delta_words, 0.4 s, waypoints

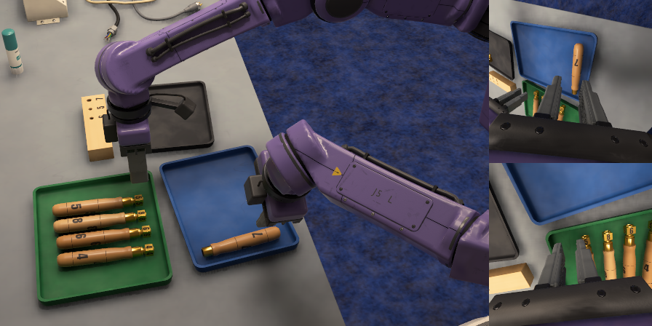R -187 919 1004, 0 100 0, 18 0 -98, 20. L 21 853 846, -21 87 44, 18 48 -86, 29. Camera 976, -1 67 74, 100 1 0

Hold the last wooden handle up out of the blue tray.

R left 19 up 13 away 150 cw 14 tipleft 2 L left 12 down 42 away 29 tipnear 24 ccw 11 tipleft 8
